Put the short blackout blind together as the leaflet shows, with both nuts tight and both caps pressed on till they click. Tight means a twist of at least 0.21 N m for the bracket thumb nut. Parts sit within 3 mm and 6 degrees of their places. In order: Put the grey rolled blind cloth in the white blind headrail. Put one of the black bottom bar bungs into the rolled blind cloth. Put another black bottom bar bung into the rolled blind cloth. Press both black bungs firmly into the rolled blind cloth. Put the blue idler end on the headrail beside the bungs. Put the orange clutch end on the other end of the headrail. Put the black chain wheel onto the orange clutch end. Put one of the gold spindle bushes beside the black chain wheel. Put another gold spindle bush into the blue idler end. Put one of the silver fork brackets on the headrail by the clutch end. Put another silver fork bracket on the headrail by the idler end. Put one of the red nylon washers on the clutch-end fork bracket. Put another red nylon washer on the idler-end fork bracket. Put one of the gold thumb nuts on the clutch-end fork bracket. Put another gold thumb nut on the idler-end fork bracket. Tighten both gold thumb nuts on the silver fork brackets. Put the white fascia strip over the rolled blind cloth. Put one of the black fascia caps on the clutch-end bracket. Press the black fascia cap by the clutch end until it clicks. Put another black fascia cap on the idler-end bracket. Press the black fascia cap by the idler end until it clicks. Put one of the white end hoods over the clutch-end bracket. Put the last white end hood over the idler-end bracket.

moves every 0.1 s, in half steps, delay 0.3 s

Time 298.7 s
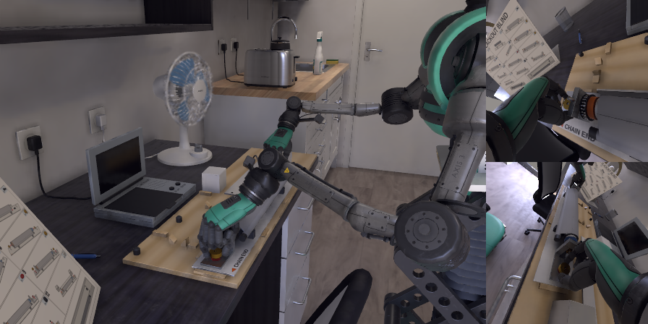C519 R527619562496599491448490415011t515529624i515566625m506544572r490540563l479539557e620569575 L484619441491600497594510532010t515466625i515427626m507457574r490460566l478461559e570581387

Rm500500497r500500497l500500498 Lt501485495m500500497
R502500500500510500500 L502498500500510500500t501485495i502517496m500500497r500500497l501500498
R502502500502550500500m500500497r500501498l500501498 L500500498500552498500m500500497r500500497l500500498
R502502500502590500500 L497500496502592498500m500500497l500500498
R503500495502606502500m500500497r500501498l500501498e588520492 L497498496504610499500m500500497r500500497l500500498
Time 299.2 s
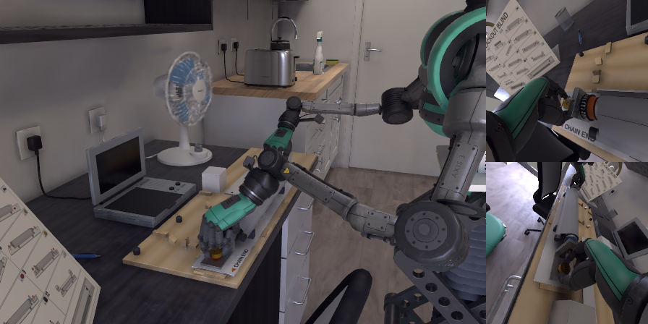C519 R527619562496599491448490415011t515529624i515566625m507544567r490540559l479540554e620569575 L484619441491600497594510532008t516465624i515429625m507457571r490460563l479460557e570581387

R501500496502604502500e569536469 L498498498504610499500
R500500498501594504500 L498498500504598499500m500500497r500499497l500499498
R498500498501584504500t505513497m500501499r499502499 L498498500504586499500
R498498498502576502500 L498498500504578499500
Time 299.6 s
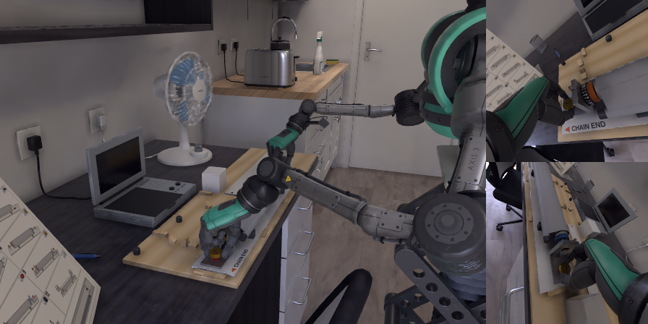C519 R527619562493600495413492451010t513530624i515566625m507544564r490541557l478541552e634571575 L484619441491600501598509480008t515466624i514430625m507457568r490460560l479460554e570571373

R500498498502576502500 L496498501504576499500t504483494i502514496m500499498r500499499l500499498
R500498498502576502500 L496496503504576499500
R500498498502576502500 L499496504506578499500
R498498498502586500500 L499496504506590499500i502513497m500499499r499499499
